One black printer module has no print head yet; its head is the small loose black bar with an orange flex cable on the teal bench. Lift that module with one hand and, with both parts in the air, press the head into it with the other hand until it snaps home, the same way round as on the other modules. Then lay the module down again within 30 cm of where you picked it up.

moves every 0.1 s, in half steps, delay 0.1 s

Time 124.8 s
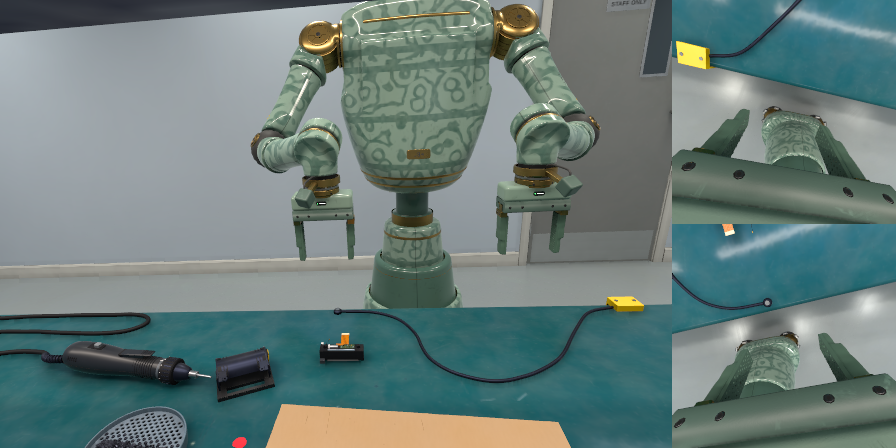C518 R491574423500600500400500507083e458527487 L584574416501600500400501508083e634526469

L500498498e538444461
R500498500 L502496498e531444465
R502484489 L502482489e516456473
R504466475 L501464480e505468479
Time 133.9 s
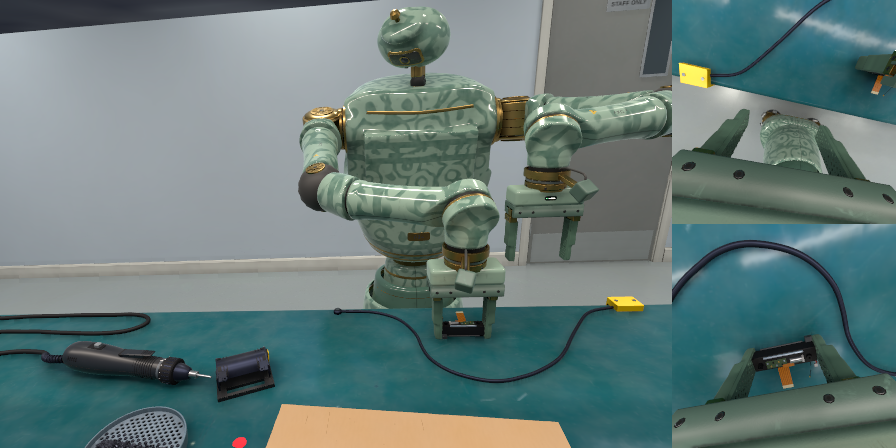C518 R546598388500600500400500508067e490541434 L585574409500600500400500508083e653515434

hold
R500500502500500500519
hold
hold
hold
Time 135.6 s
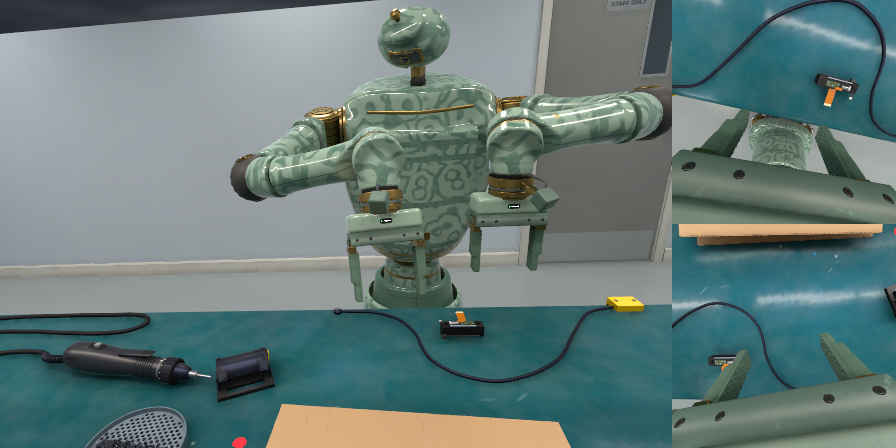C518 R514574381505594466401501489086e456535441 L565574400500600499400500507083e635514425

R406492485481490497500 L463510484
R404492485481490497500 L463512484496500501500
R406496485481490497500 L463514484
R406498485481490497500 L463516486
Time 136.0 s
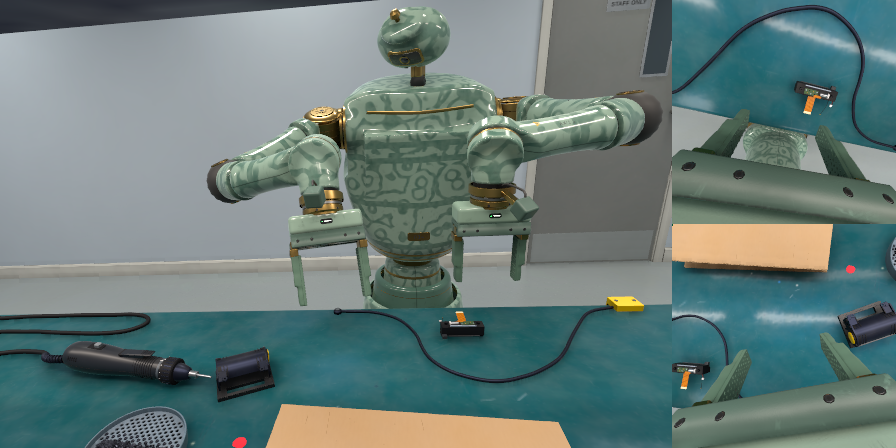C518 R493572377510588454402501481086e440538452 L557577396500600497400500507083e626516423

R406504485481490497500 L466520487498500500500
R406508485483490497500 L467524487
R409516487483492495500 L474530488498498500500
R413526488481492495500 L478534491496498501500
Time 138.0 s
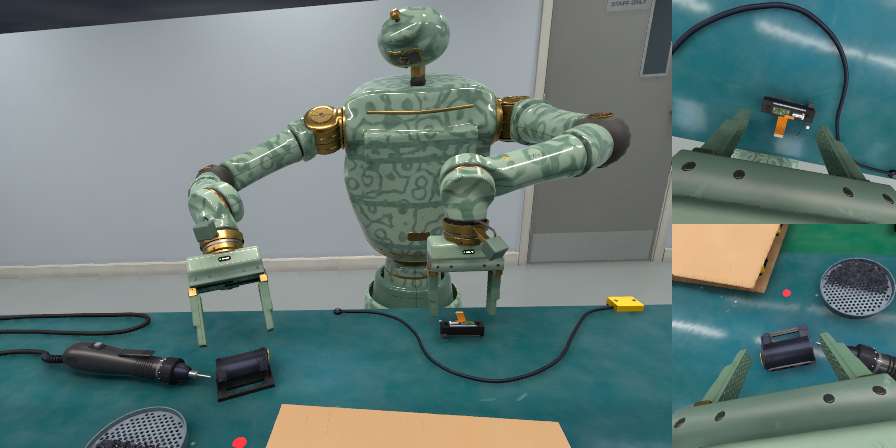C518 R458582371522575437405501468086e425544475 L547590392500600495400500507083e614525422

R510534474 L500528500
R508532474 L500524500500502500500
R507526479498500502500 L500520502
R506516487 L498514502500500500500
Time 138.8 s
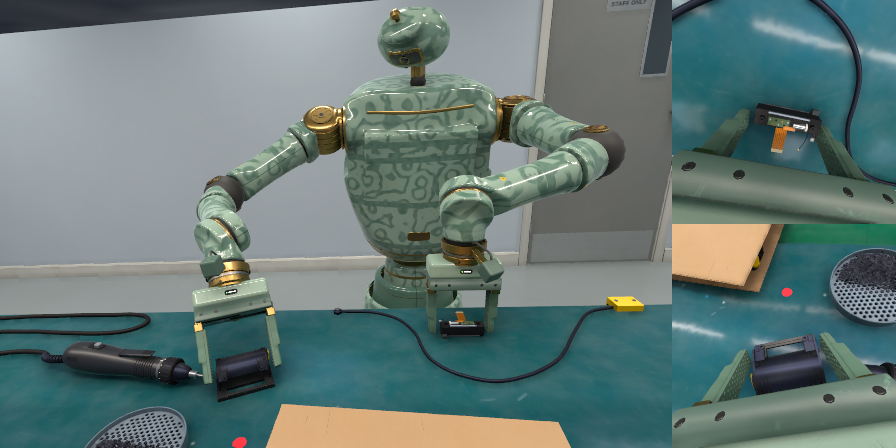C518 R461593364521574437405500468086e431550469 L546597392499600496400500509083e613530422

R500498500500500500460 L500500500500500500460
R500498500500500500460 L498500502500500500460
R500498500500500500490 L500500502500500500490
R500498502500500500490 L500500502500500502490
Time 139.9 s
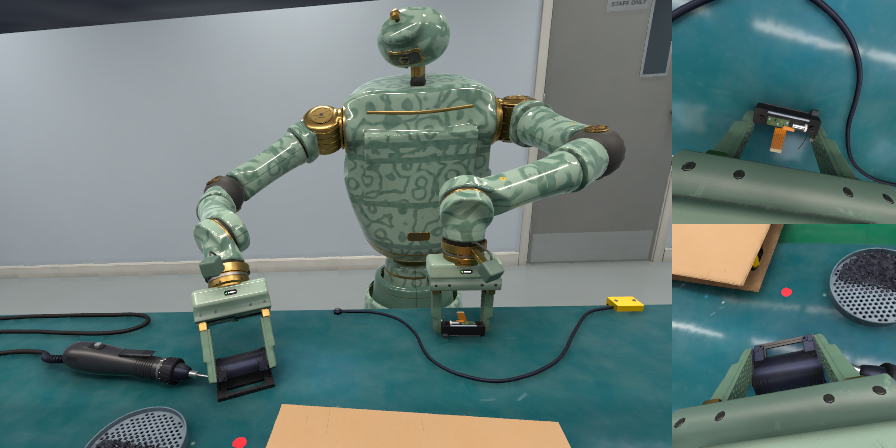C518 R461593364521575437405500468072e431550469 L546597392499600496400500509067e613530422

R513456504500494500500 L500472502500502500500
R530448509498466498500 L500454502500510500500
R549450514495438497500 L501444506500522500500
R557458517495424497500 L497452507500536500500
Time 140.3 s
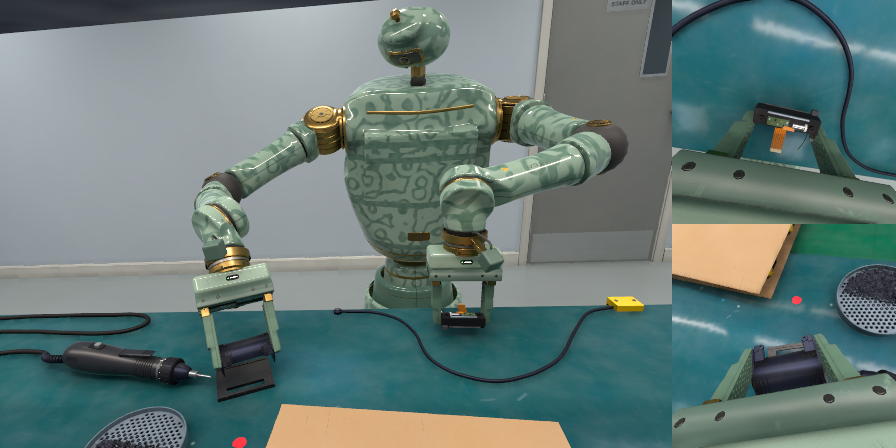C518 R464585365528574439409500458072e430547468 L546592392499600496401500513067e614527422

R562464520495420495500 L495468507500546500500
R569472523495420493500 L491482506500550500500
R571474525495422493500 L486492502500550500500
R573478527497424494500 L480498499500550500500
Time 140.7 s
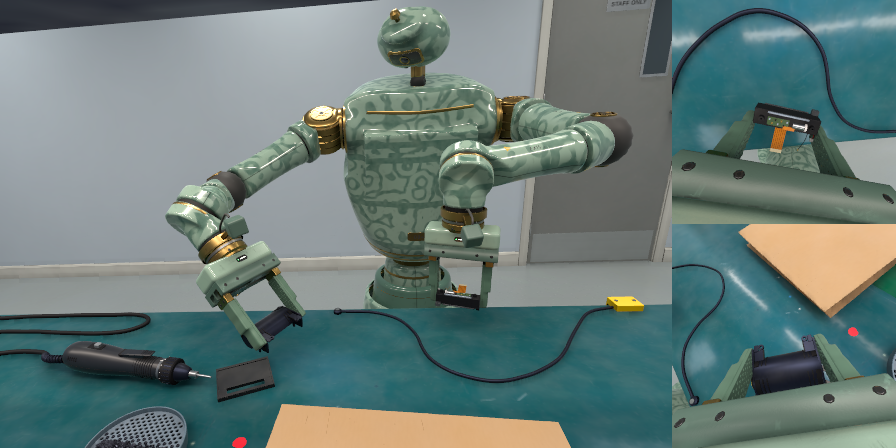C518 R478577369561570463448500415072e435546461 L545584394497600496410499544067e614524422

R576480528499426494500 L473502498498550500500
R580484532499428496500 L468504493498550500500
R584486533499432496500 L462504488498546500500
R588488532501440496500 L455504485498542500500
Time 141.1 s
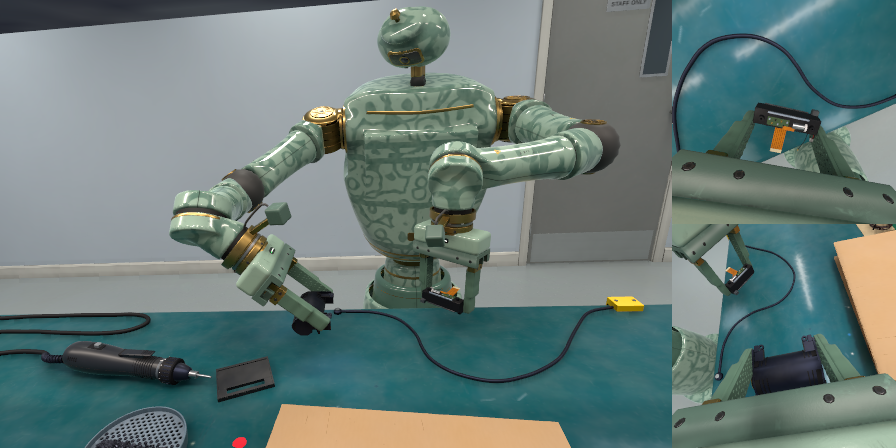C518 R495573375575567502503499400072e450542447 L539585393496600497433499575067e609527422

R586490531502450498500 L452502481498536500500
R571492525502466498500 L455502483498522500500
R552496518502480500500 L459500484498508500500
R528498510500490500500 L467498487
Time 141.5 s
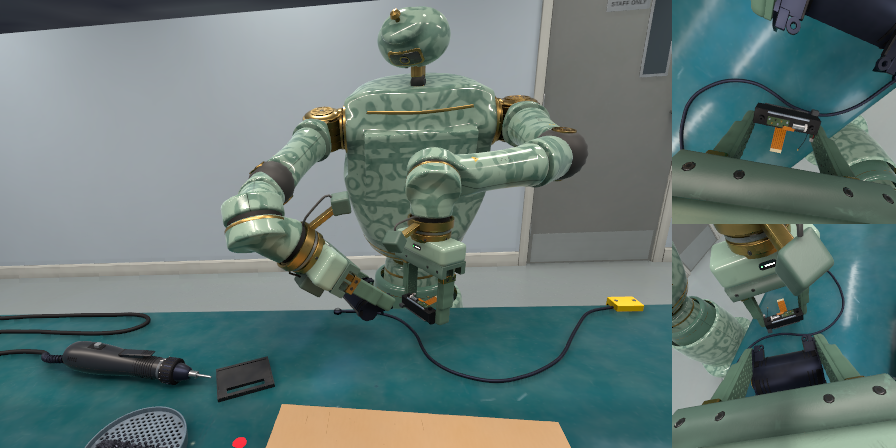C518 R513571381571564530539500408072e466538437 L529586389496600499455499589067e596530424

L476498490
L485498492
L491498495
hold
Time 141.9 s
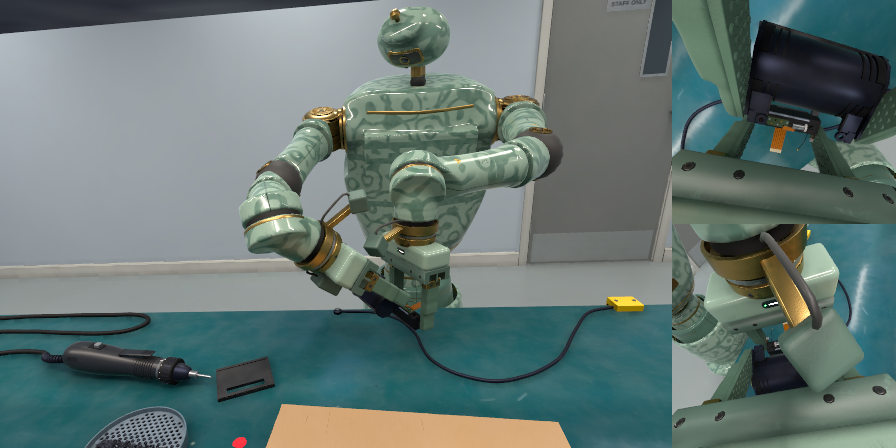C518 R516571382569564533544500410072e469538436 L524586386496600498456500590067e588529426

hold
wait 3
R498498502
hold
hold
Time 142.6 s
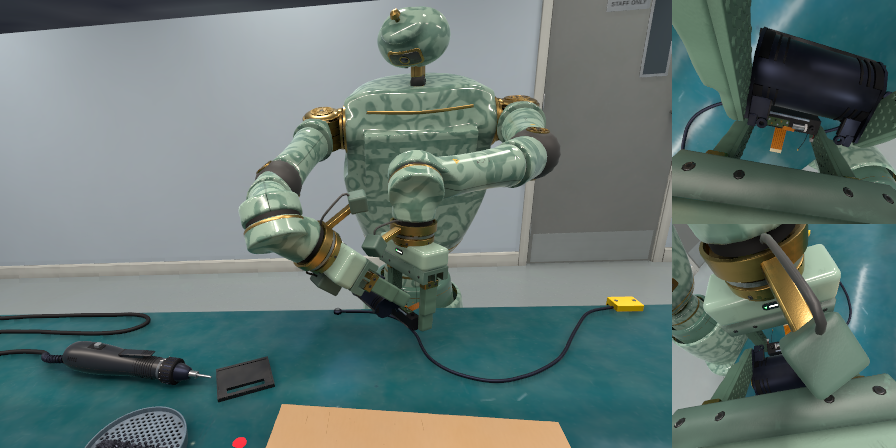C518 R516571383569564533543500410072e469538436 L523586386496600498455500589067e587529426

hold
L490492502500502502500
L480484503498502502500
L482480503496500501500
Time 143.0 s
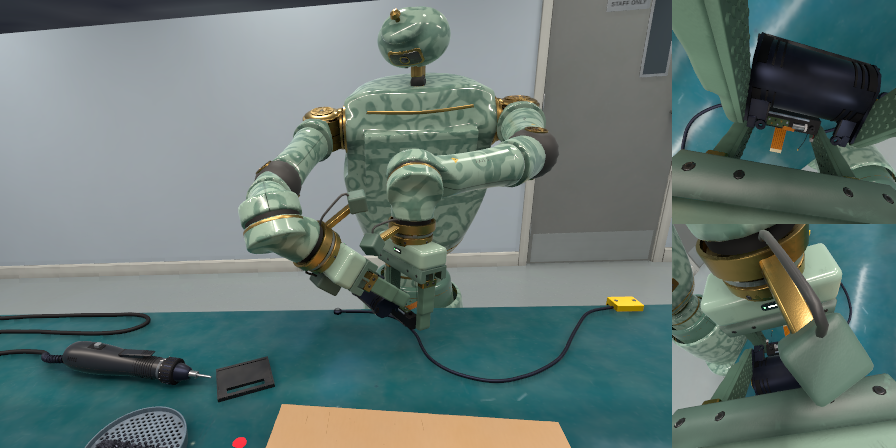C518 R516571383569564533543500410072e469538436 L522585386495600498456500590067e586529426

L488478500
L493478497498500498500
L496482499496500499500
L496486501
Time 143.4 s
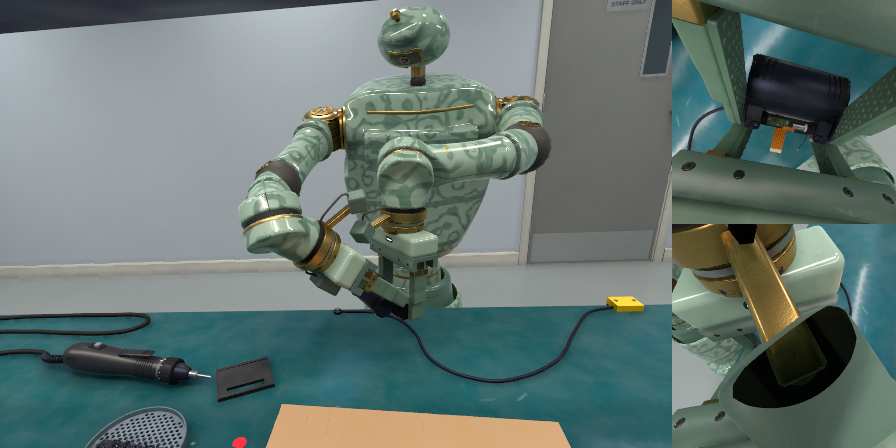C518 R516571383569564533543500410072e469538436 L519580386496600496456502590067e583526427

L500490500500500500500
L500492500
L500494500
L500494500
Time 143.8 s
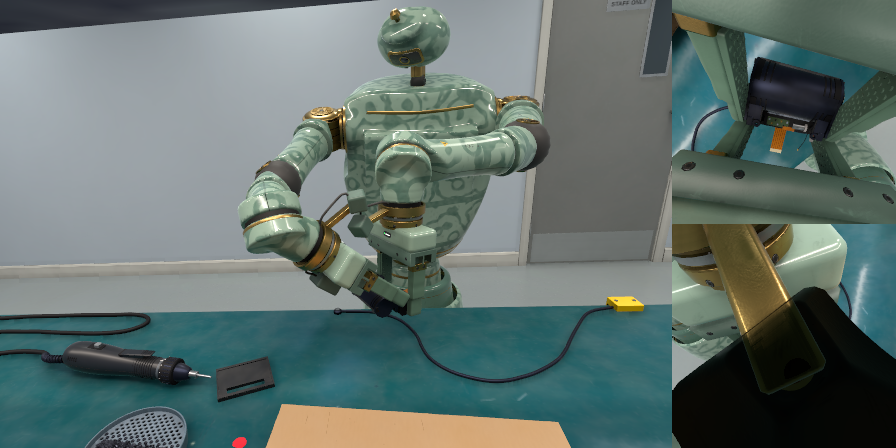C518 R516571383569564533543500410072e469538436 L519579385496600495456503590067e583525427

L502494498
hold
L502494498
L502496500502500502500
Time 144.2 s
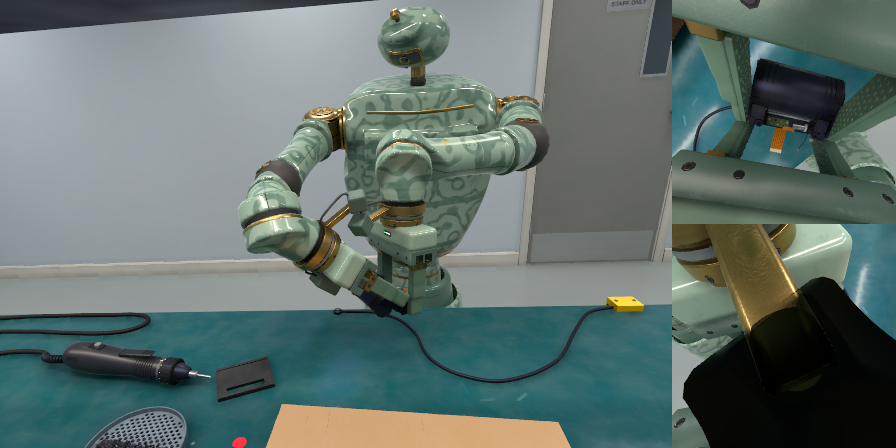C518 R516571383569564533543500410072e469538436 L519578385496600495456503590067e583525427

L500496500
L500494500502500502500
L498494502
L498494502502498502500
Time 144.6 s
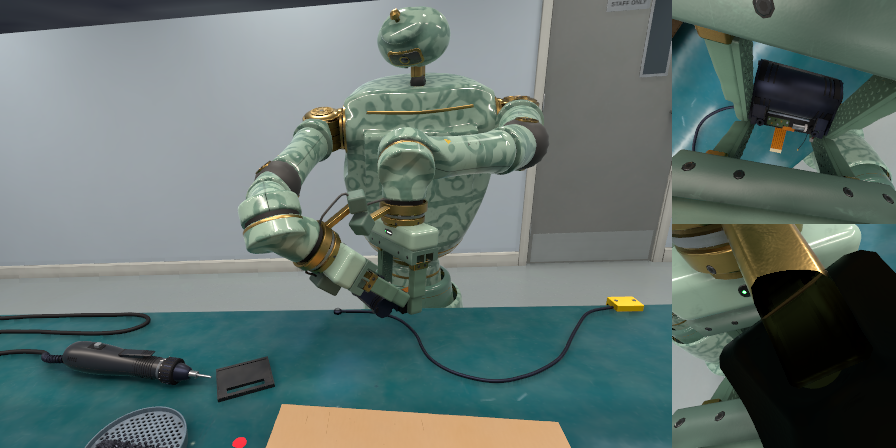C518 R516571382569564533543499410072e469538436 L519577385494600497456500590067e582525427

hold
L500496502
L500498502500500500500
hold
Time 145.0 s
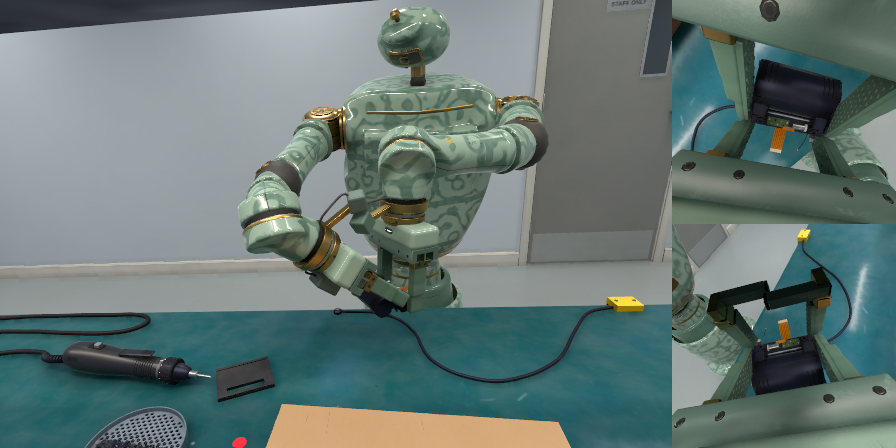C518 R516571383569564533543500410072e469538436 L519577385494600498456499590067e582524427

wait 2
L500494502
L498488502498502500500
L498484500
L496482501
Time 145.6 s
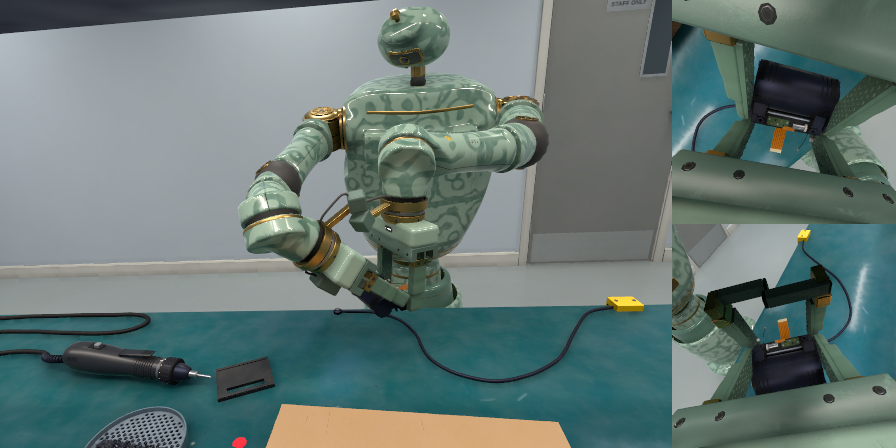C518 R516571383569564533543500410072e469538436 L519576385494600498456499590067e582524427

L494478499
L492474499
L492472499
L492470499
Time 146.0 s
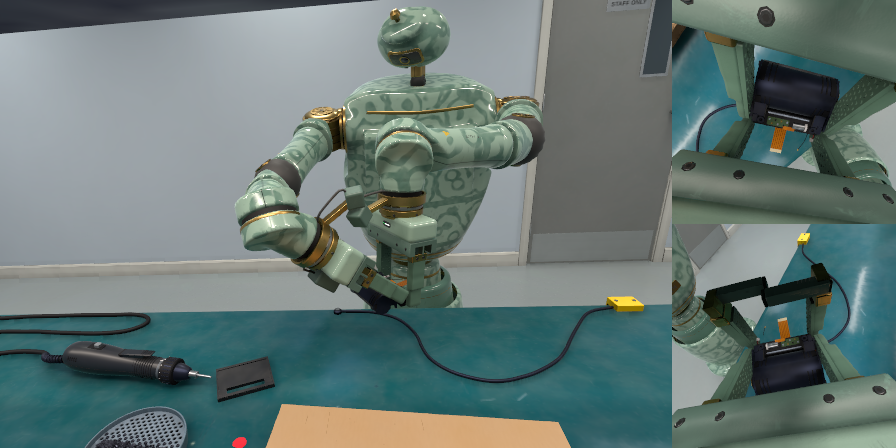C518 R515569382570563533543499410072e469537436 L519574385495600498457500590067e580522428

hold
hold
hold
hold
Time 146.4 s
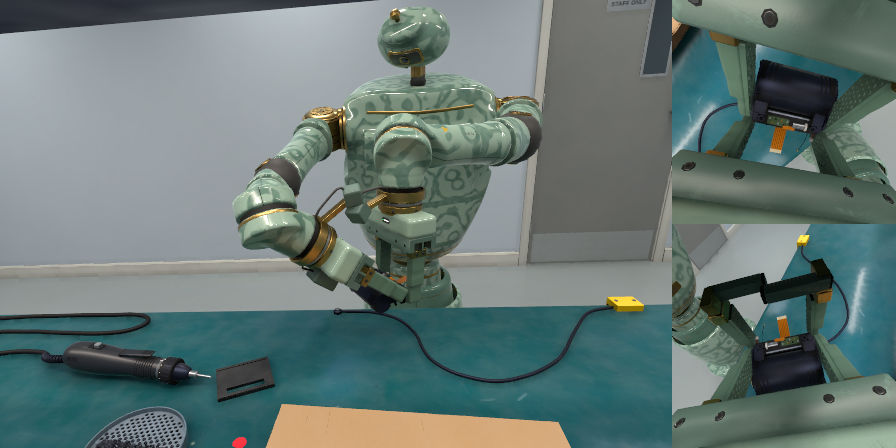C518 R515569382570563533543499410073e468537436 L519573385496600498456500590068e580522428

L496490501
L498500502
L503508504
L503512504
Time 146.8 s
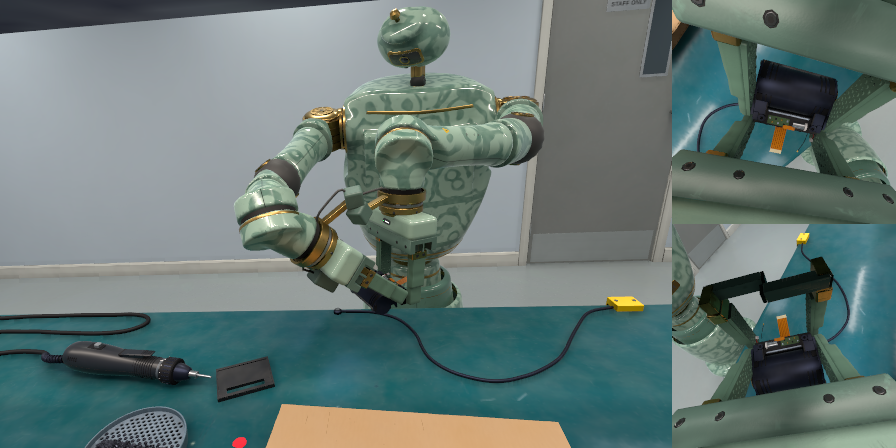C518 R515570382570564533543499410072e468537436 L519574385495600498456500590067e581522428

L502510502
L500504502
hold
hold
L500502502500502500516
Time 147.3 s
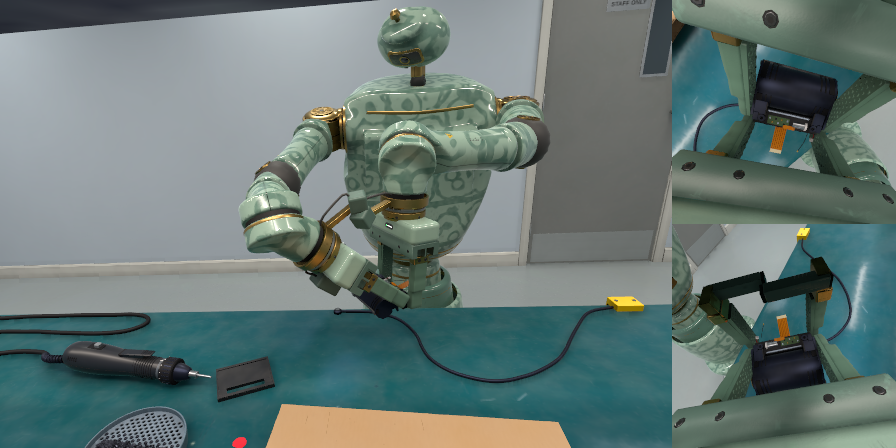C518 R516571383569565533543500410072e468538436 L519575385494600498456499590067e583524427

hold
hold
hold
L509496503
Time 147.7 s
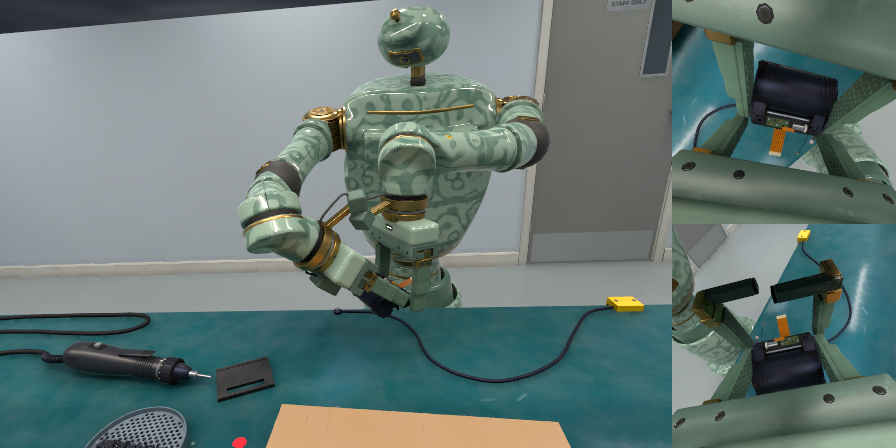C518 R516571383569564533543500410072e469538436 L519576385494600498457499590083e583524427

L522494511
R492500499500502500500 L539488516
R475502496500506500500 L556478519
R454504489500514500500 L564468520
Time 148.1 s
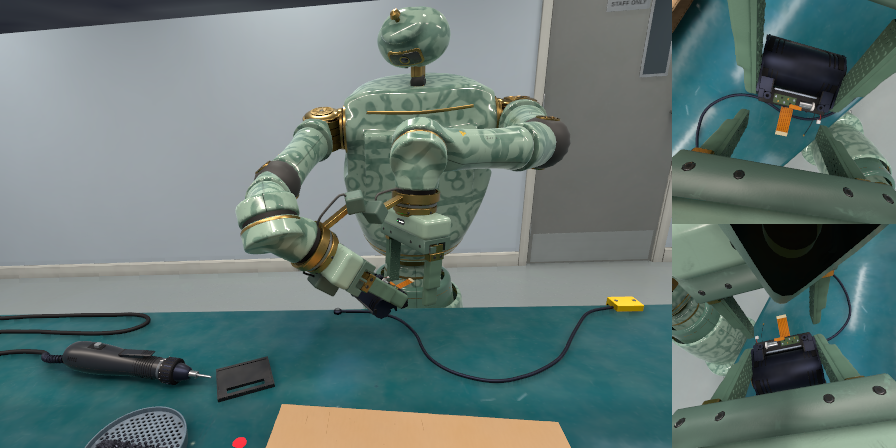C518 R515571382570564532542500409072e468538436 L525574388494600498457500590083e590524425

R433506485500522502500 L566464520
R424508482498530502500 L563460516
R422510480498536502500 L561456514
R422510480498542502500 L555460511
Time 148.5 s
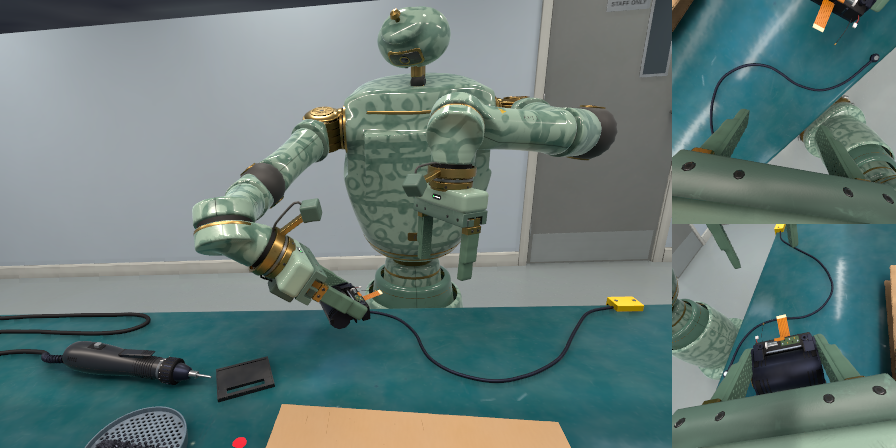C518 R500573378574565518524500403072e460539440 L539566391494600497457500590083e607521422

R423512478500550502500e429518548 L542468507
R427514477500558502500 L525480506
R429516477501564504500 L511490502
R433514476501568504500
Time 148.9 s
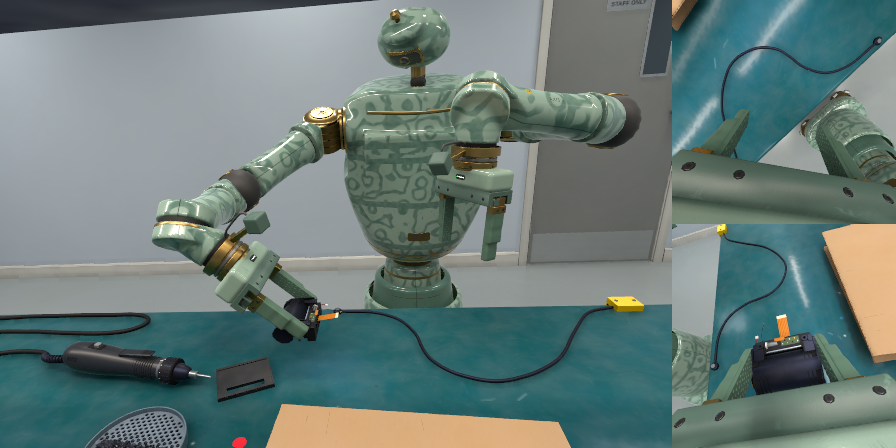C518 R483577373573567488484500401072e445543450 L547560392494600498457500590083e617517422

R438516478500572502500
R442518481500576502500
R448520482501578504500
R453522485503578504500
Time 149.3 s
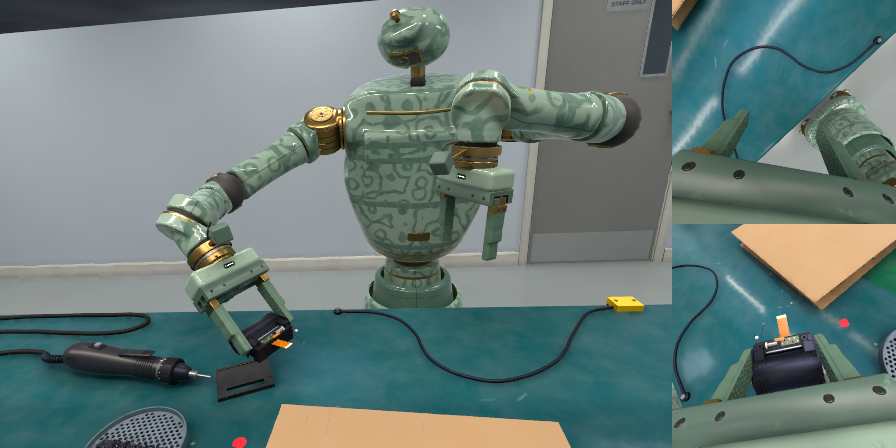C518 R469581368554569452434500425072e432547465 L547560392494600498457499590083e617516422

R457526487502576502500 L502498502
R468532491500560500500
R479538495500534500500
R489536498
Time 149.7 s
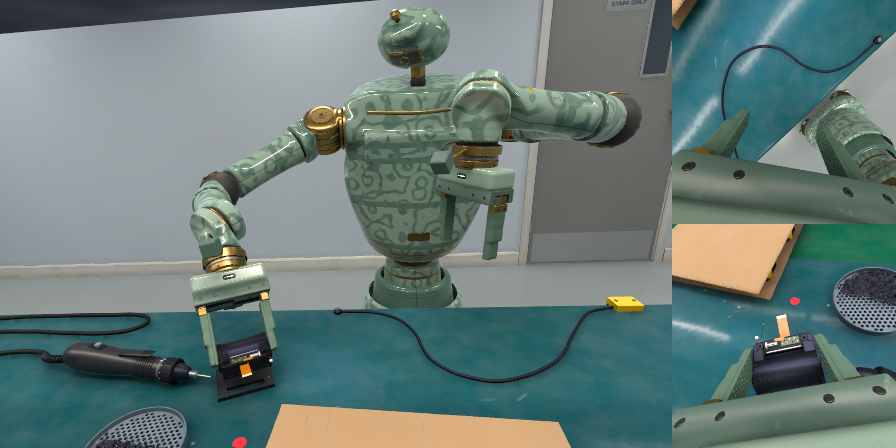C518 R461588366525570433406500465072e428548472 L547560392494600498457499590083e617516422

R496522499
R500510502500502500500
R500502502
hold
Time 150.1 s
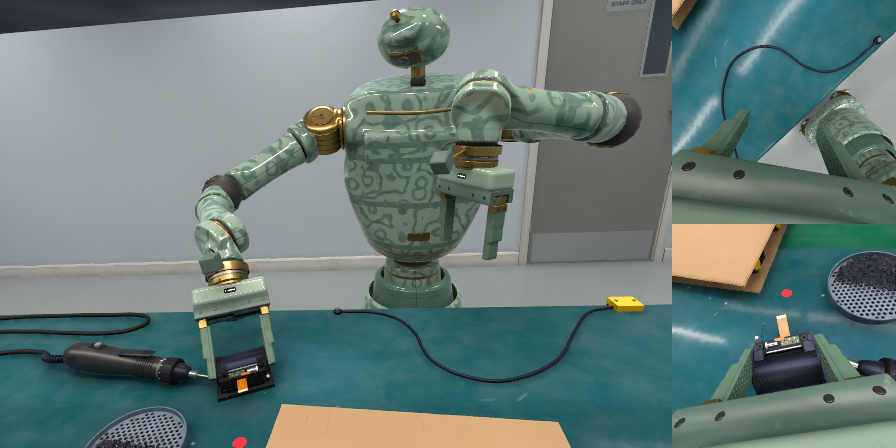C518 R460592365522571433405500468072e429550472 L547560392494600498457499590083e617516422

hold
R500500500500500500514
hold
hold
R500498502
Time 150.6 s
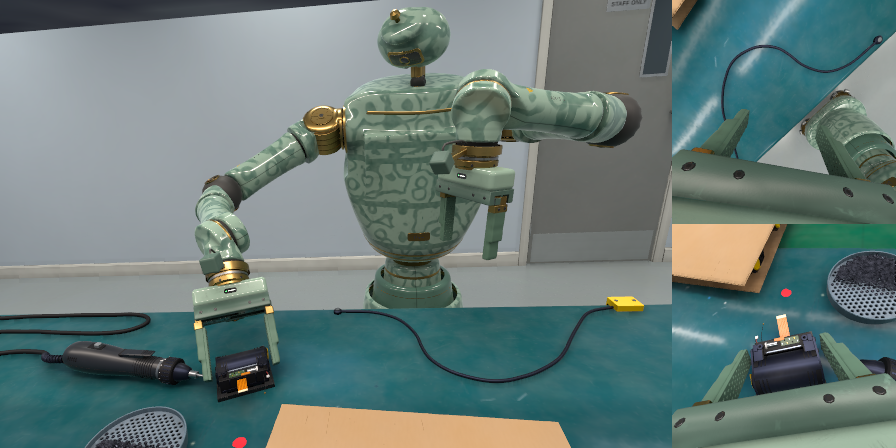C518 R460592365522571433405500469086e429550472 L547560392494600498457499590083e617516422

R499490508
R495478517
R492462526
R489446534
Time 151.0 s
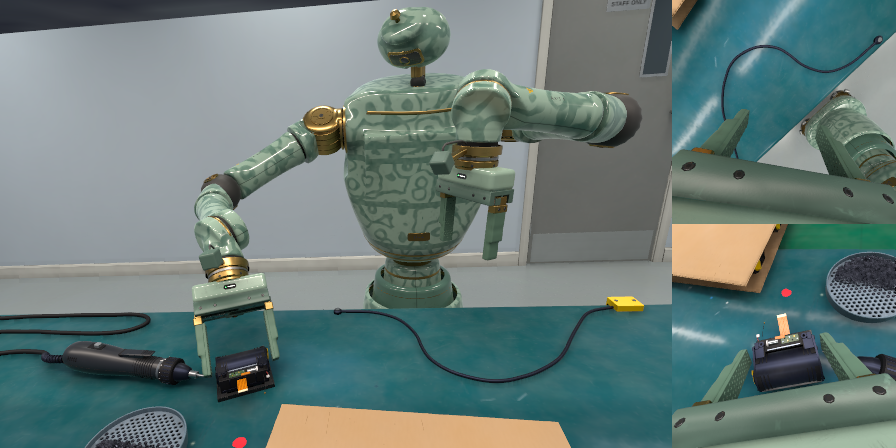C518 R460590367522571433405500469086e427549474 L547560392494600498457499590083e617516422

R490434536
R491430532
R494436525
R497448517
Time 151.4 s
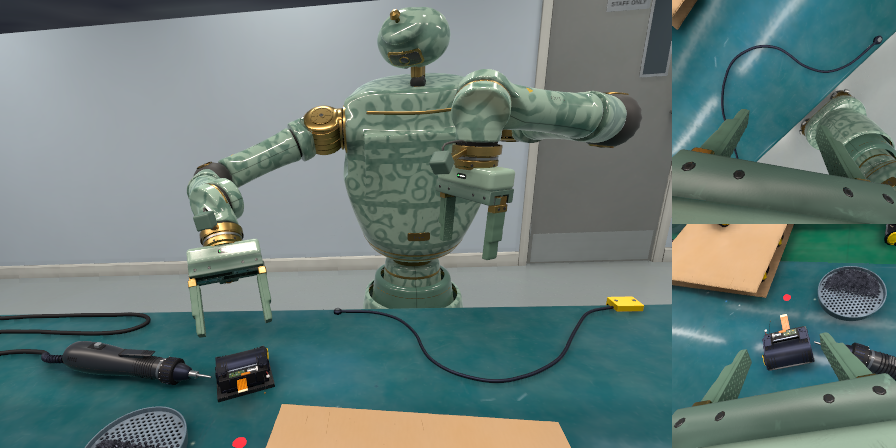C518 R457577374522570433405500469086e422542480 L547560392494600498457499590083e617516422

R497466509
hold
hold
hold
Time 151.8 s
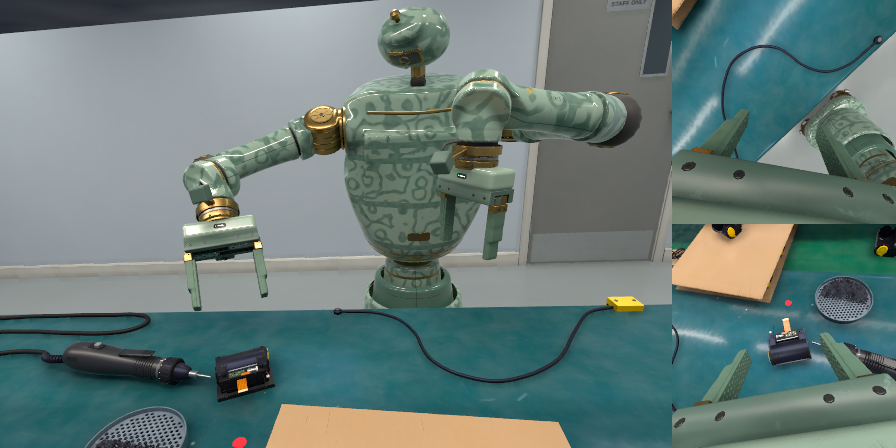C518 R457570376522571433405500469086e420539481 L547560392494600498457499590083e617516422

hold
hold
R500498502
hold
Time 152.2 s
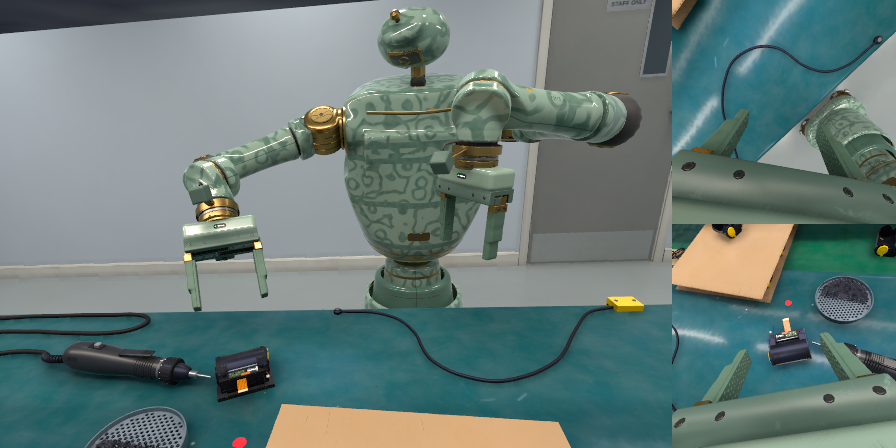C518 R457570376522571433405500469086e420539481 L547560392494600498457499590083e617516422

hold
hold
hold
hold
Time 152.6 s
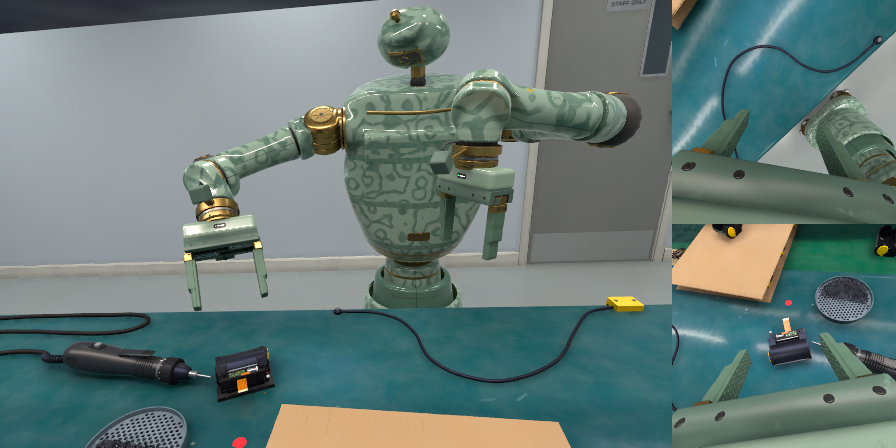C518 R457570376522571433405500469086e420539481 L547560392494600498457499590083e617516422

done
